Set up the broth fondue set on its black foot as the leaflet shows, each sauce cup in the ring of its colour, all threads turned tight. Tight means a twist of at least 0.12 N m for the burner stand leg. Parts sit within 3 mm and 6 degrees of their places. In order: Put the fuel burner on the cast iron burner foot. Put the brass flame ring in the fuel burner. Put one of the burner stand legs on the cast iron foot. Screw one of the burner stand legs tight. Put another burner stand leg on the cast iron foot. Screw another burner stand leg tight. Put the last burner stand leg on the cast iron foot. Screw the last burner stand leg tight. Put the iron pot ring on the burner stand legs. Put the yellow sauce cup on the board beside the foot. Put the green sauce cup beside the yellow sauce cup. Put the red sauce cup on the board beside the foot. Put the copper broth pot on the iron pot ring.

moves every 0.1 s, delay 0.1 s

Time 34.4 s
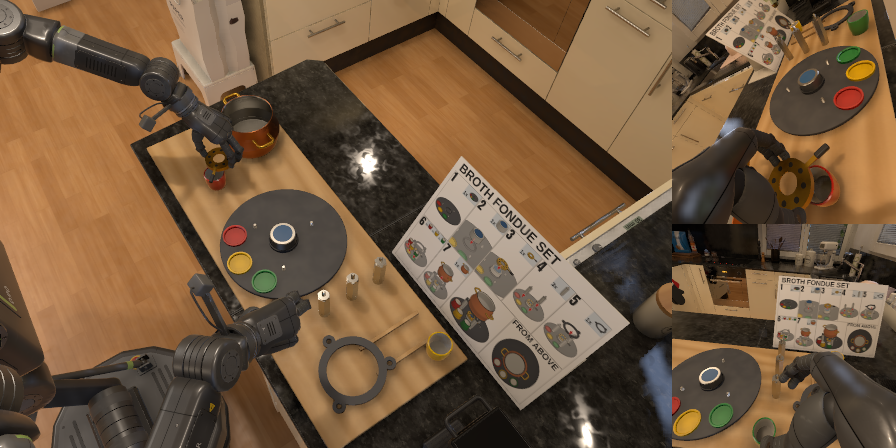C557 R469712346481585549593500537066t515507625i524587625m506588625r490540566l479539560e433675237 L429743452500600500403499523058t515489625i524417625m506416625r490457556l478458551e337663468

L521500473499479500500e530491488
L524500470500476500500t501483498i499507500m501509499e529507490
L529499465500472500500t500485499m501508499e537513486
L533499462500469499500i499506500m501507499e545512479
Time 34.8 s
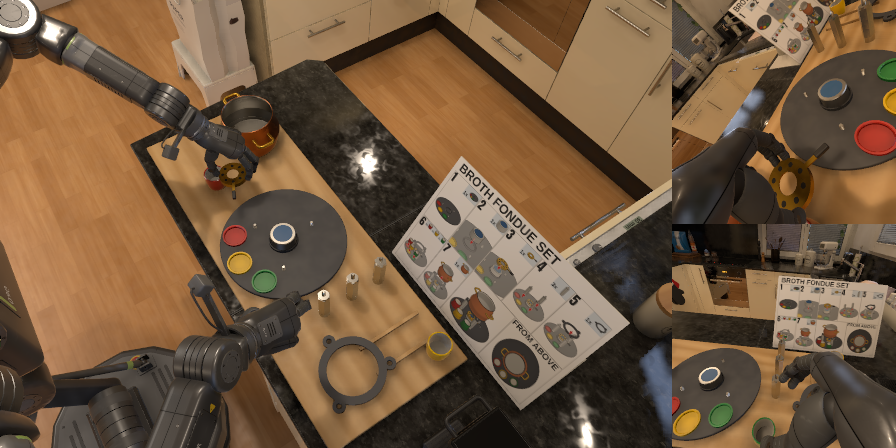C557 R469712346481585549593500537066t515507625i524587625m506588625r490540566l479539560e433675237 L439744440499600500400499492058t515489624i524416625m506416625r490457556l478458551e350663463

L535498460500467498500t500486499e553508469
L535499459500467499500t501484499m500508499e555506461
L534499459500467499500t501483498i499508499m500509498e556509453
L533499460500468500500e552509447
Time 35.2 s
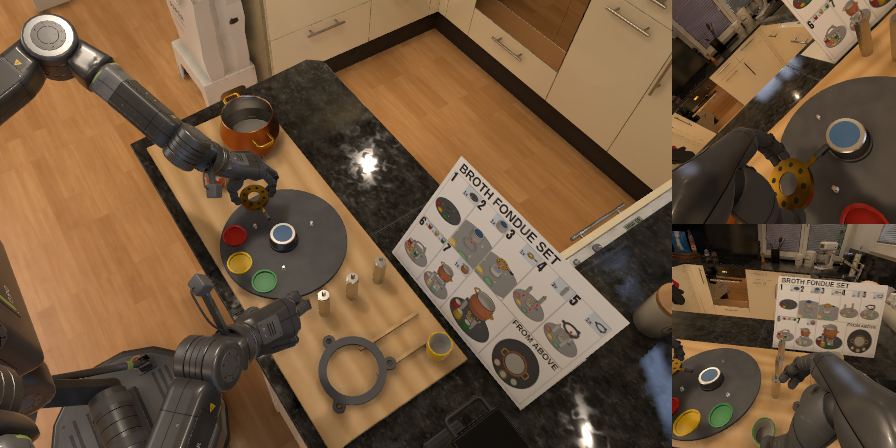C557 R469713346480585549593500537066t515507625i524587625m506588625r490540566l479539560e433675237 L454744424499600500414499449058t515489624i524416625m507416625r490457556l478458551e372667448

L531499461500469500500t501482498
L523503469500477499500t501483498i499507500
L513510481500487499500m500508499
Re500499500 L504510494e509515486
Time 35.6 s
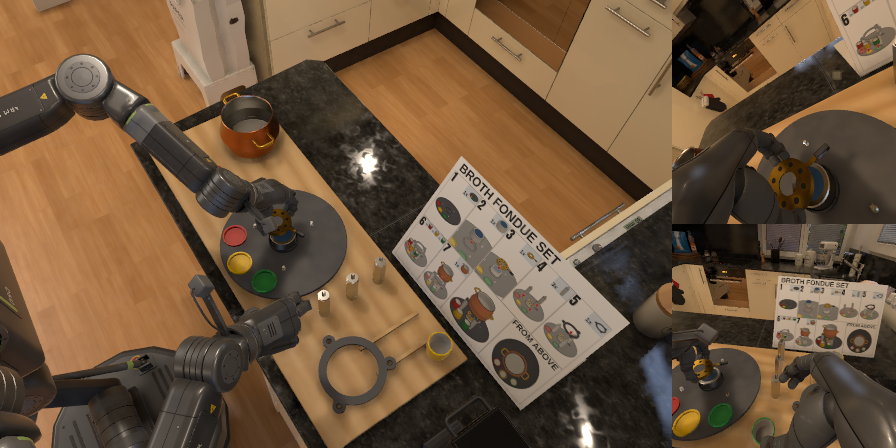C557 R469713345480585549593500537066t515507625i524587625m506588625r490540566l479539560e433675237 L466745410500600500439500421058t515489624i524417625m506416625r490457556l478458551e387672430

L500504499500498500500
hold
R498499500
hold
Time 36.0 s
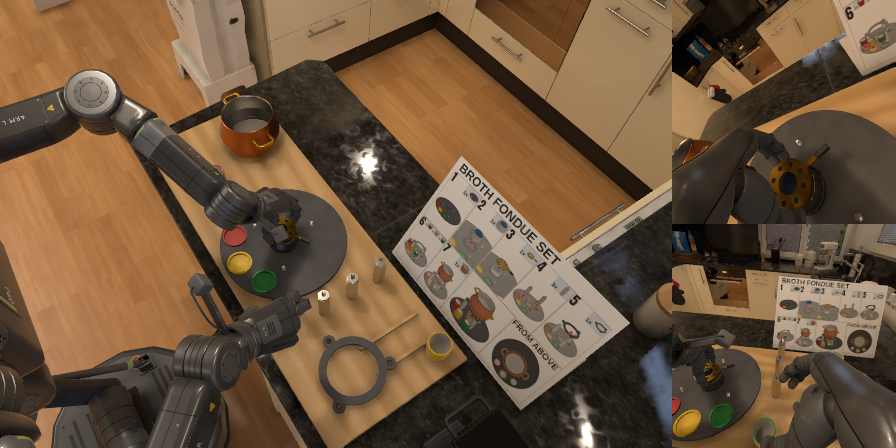C557 R469712346481585549593500537066t515507625i524587625m506588625r490540566l479539560e433675237 L467747409500600500441499419058t515489624i524416625m506416625r490457556l478458551e388674429

L499499500500501499500
L500501501499501498500
L500504502498500498500e498511504
L499505501t501484499e499515503
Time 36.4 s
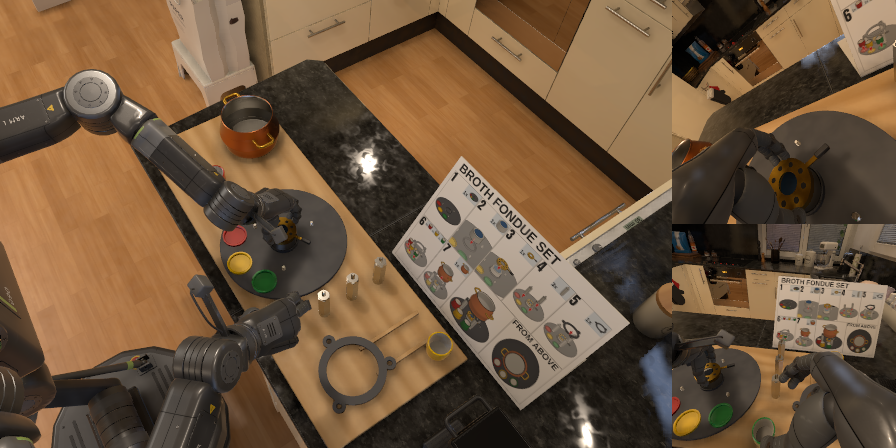C557 R469712346480585549593500537066t515507625i524587625m506588625r490540566l479539560e433675237 L467748409501600499441500420058t515489624i524416625m506416625r490457556l478458551e387676430

Re499499499 L499506501e499513501
L498506500
L499504500t501483498
Lt501481497i499509499m500510498
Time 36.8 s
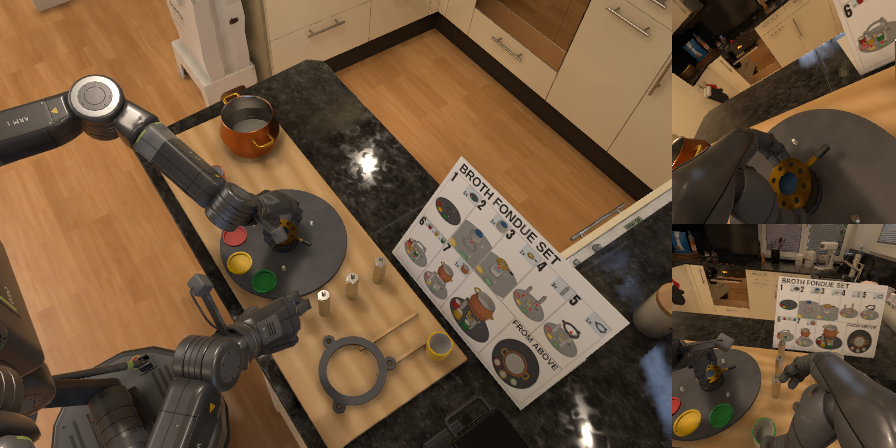C557 R469712346481585549593500537066t515507625i524587625m506588625r490540566l479539560e433674237 L467751409502600498441499419058t515489625i524416625m506416625r490457556l478458551e387679430

L499500501t501487499i499506500m500506499
Lt500497500i500501500m500502500
Lt500501500i500499500m500499500
L498499500t500501500i500498500m500498500
Lt500502500i500498500m500498500
Lt500502500i500497500m500498500
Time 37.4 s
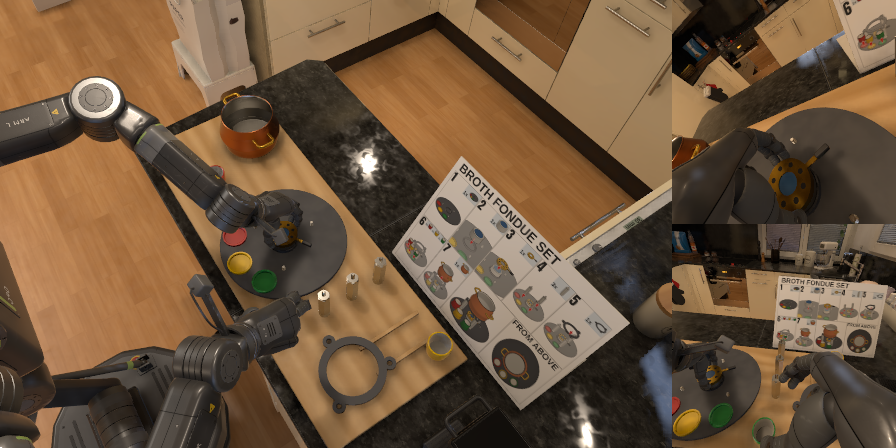C557 R469712346480585549593500537066t515507625i524587625m506588625r490540566l479539560e433675237 L467752409502600498441499419063t515492624i524414625m506414625r490457556l478458551e387680430

Lt500507500i500494500m500494500r500501502l500501501
Lr500503503l500501504
Lr500501505l500501503
Lr500501503l501501505
Lr500499505l500500503
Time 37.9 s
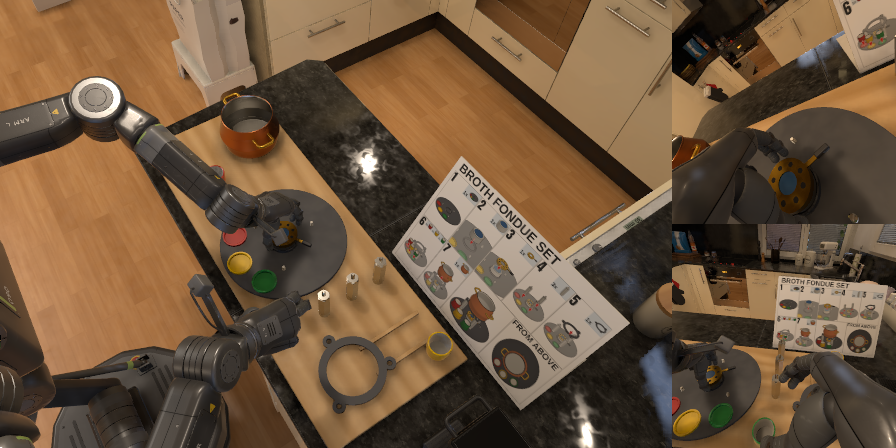C557 R469712346480585549593500537066t515507625i524587625m506588625r490540566l479539560e433675237 L467752409502600498441499419075t515498624i524408626m506408625r490459560l478460554e387680430

Lr500501505l500500503
Ll500500502
Lr500501503
hold
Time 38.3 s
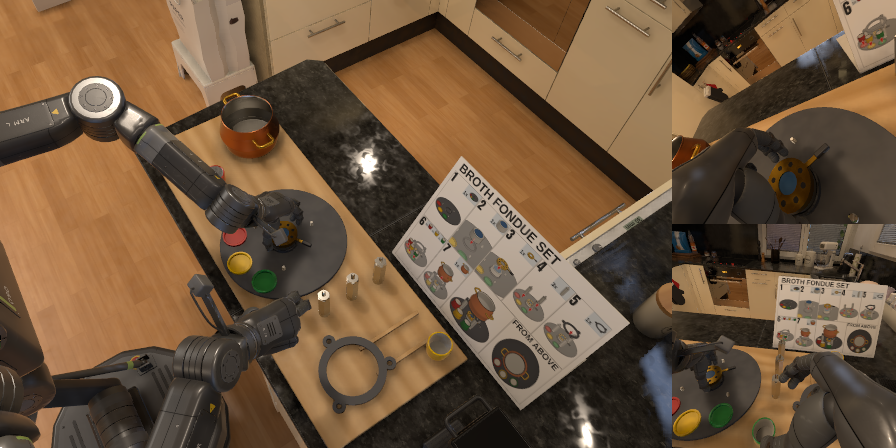C557 R469712346480585549593500537066t515507625i524587625m506588625r490540566l479539560e433675237 L467752409502600498441499419075t515498624i524408626m506408625r490460566l478460558e387680430

Ll501500501
hold
Ll501501501
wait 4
R507502508498496498500t500503500i500496500m500496500 L493487504499501499500t500497500i500503500m500504500
R517505515496493496500t500509500i500491500m500490500 L487476508498502498500t500496500i500501500m500502500r500500499
R526509523493489494500t500511500i500488500m500488500 L475469516495504495500t501487500i499506500m500506499r500500498l500500498
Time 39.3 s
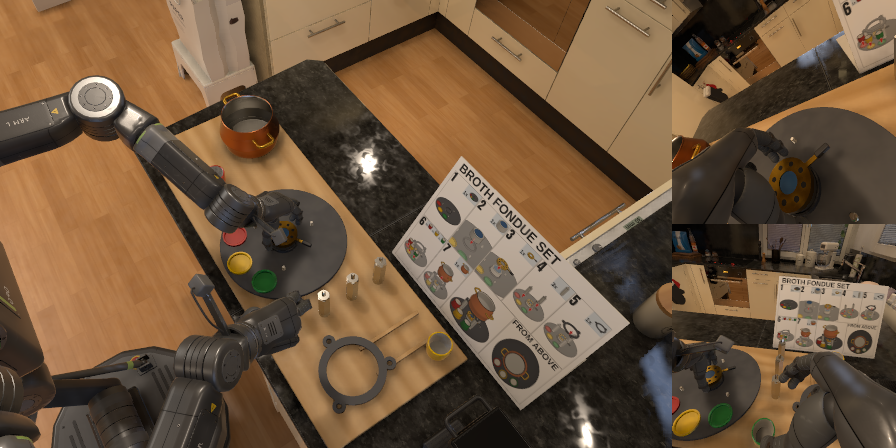C557 R471713347480586547592499540063t515508625i524585625m506585625r490540566l479539560e436674240 L466748409502600497440499420072t515497624i524410626m506410625r490460566l479461560e384677435

R532511528492487493500t500510500i500495500m500495500 L464469521493506493500t500497500i500503500m500502500r500500499l499500500e461479549
R534512531491486492500t500503500i500495500m500495500 L457467525492507492500t500491500i500505500m500506500l500500499e451478552
R535511531492486491500t500503500 L455467524491508492500t500504500i500499500m500500501r500500501l500500501e444481549
R535511529492485491500t500503499i500496499m500496499r500500499l500500499e524495542 L455466523491508492500i500499500m500499500
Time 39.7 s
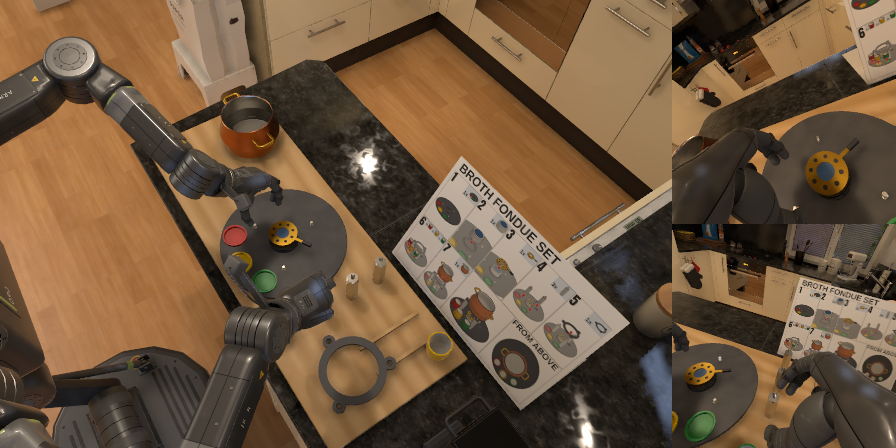C557 R485718358481592533582496557043t515518625i524576626m506576625r490540566l479539560e448671256 L452736418512599488434498425059t515489625i524414626m506415625r490460565l478461559e365669455

R535513528492485492500t500501500i500499500m500499500r499500500l501500500e522496545 L456467523491508493500
R535512528491486491500r500500501 L457466523491508493500
R535512529491486491500t500499500r500500501 L457468524491507492500
R534512530492486491500 L456467524491507492500
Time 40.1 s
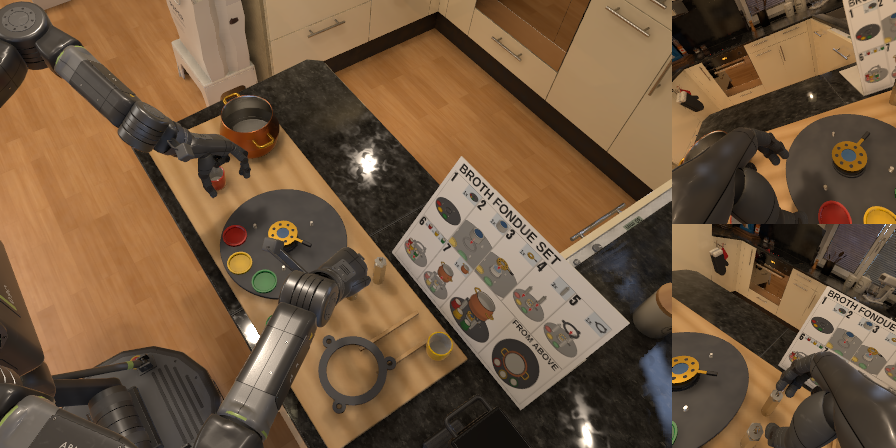C557 R500724370487597518568496573040t515519625i524574625m506574625r490540566l479539560e456671275 L435723426520594474426498433066t515493625i524413626m506413625r490460566l478461559e338666468

R534512529492486491500 L457468524491508492500
R533512528492486492500 L459469523492508493500
R531511526492487492500 L463471521493507493500
R523508519494490494500 L472478515494505495500
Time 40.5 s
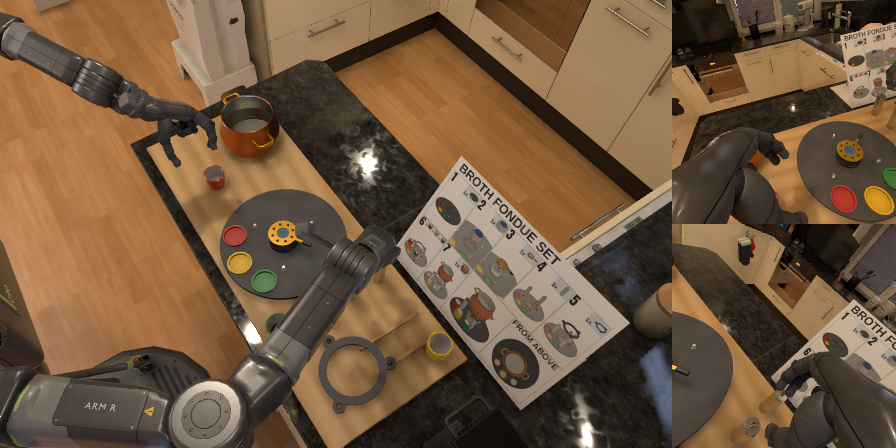C557 R514730381495600505551498586040t515519624i524574626m506574625r490540566l479539560e459676298 L419710436527588461419499441066t515493625i524413626m506413625r490460566l478461559e309668471

R515505511496494495500 L482486509496503497500
R508502504 L491493503
R503500500500499499500
L500499498500500500500
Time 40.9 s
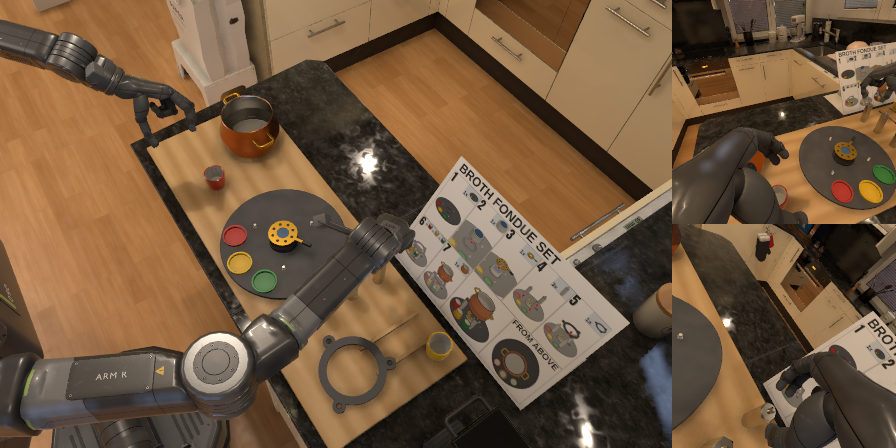C557 R520732386500600500544500590040t515519624i524574626m506574625r490540566l479539560e459678306 L412705439529585456417500444066t515493625i524413626m506413625r490460566l478461559e302669471

hold
hold
hold
hold
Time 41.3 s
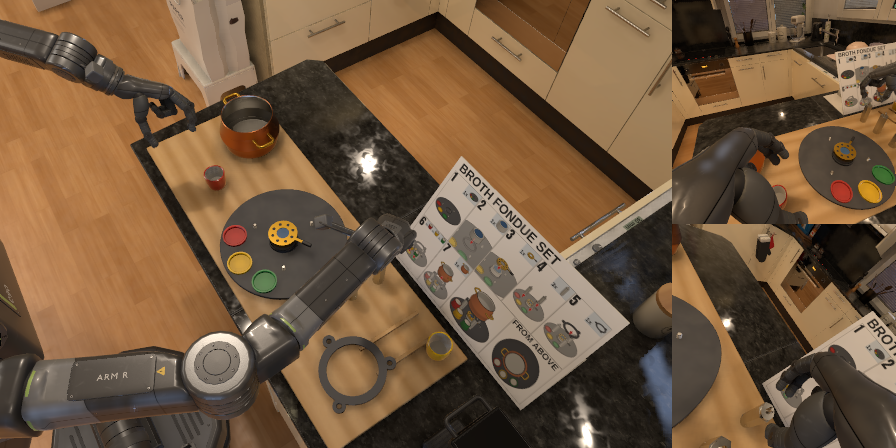C557 R520732386500600500544500590040t515519624i524574626m506574625r490540566l479539560e459678306 L412705439529585456417500444066t515493625i524413626m506413625r490460566l478461559e302669471

R500498499 L500499498
hold
hold
hold
R499507499
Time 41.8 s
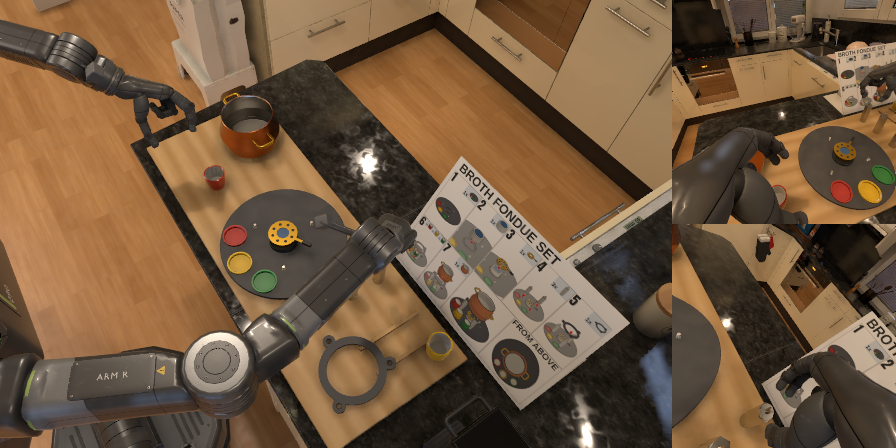C557 R520732386500600500544500590040t515519624i524574626m506574625r490540566l479539560e459678306 L413705439529585456417500444066t515493625i524413626m506413625r490460566l478461559e302669471

R499516499
R499522499e500509505
R500521500t500503500i500497500m500497500
R500518500t500508500i500491500m500492500
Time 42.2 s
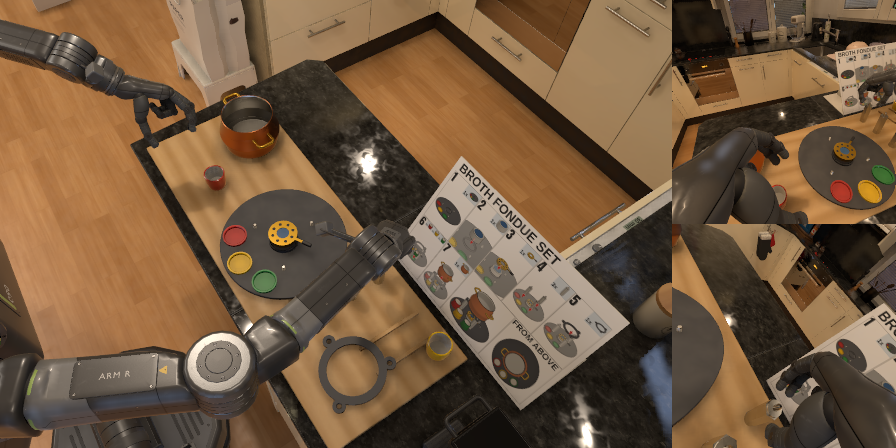C557 R520739386500600500544500590039t515519624i524574626m506573625r490540566l479539560e459681308 L413705439529585456417500444066t515493625i524413626m506413625r490460566l478461559e302669471

R499515499t500512500i500488500m500488500
R499507499t500511500i500494500m500493500 L499499499
R499501499t500503500i500494500m500495500
Ri500498499m500499499
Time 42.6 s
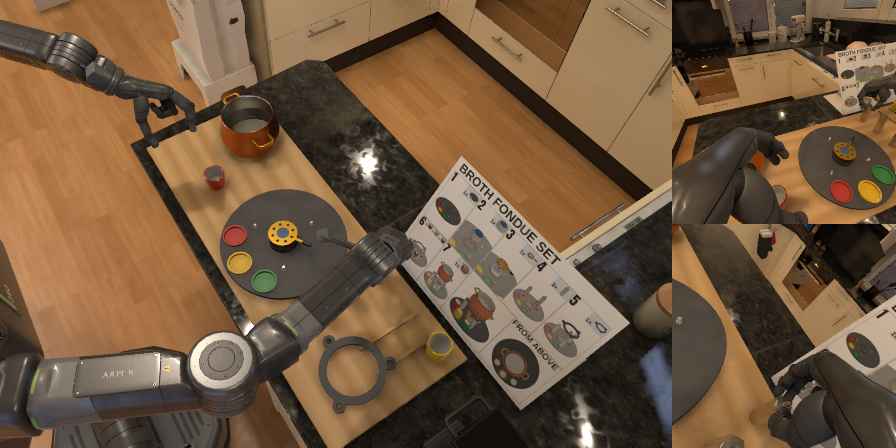C557 R520744386500600500544500590021t515529625i524564626m506564626r490540566l479539560e458684308 L412705439529585456417500444066t515493625i524413626m506413625r490460566l478461559e302669471

Rt501506498i499495498m500496498r500500498l500500498
Rt501513496i499494498m500494497r500500497l500500497
Rt502514496i499494498r500500497
Ri499493498m500493498r500500497l501500497
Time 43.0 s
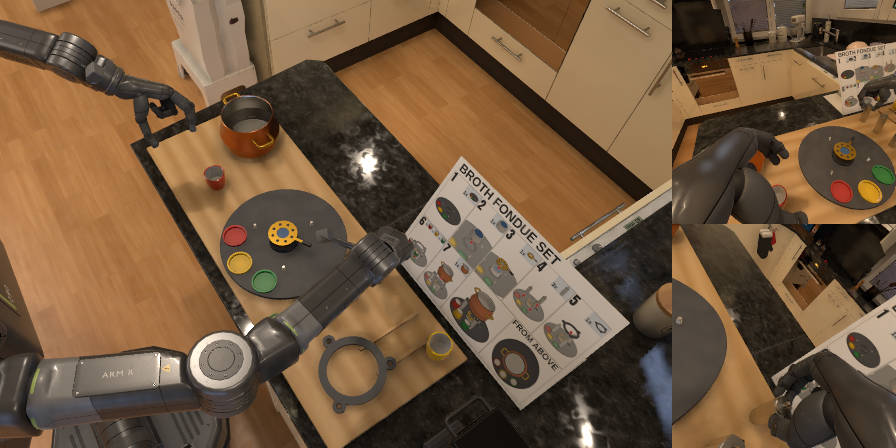C557 R520744386500600500544500590018t515530624i524563625m506563625r490540564l479539557e458684308 L412705439529585456417500444066t515493625i524413626m506413625r490460566l478461559e302669471

Rr500500497
Rr500500497l501501498
R499492499t501513496r500500497l500500498
R498481499
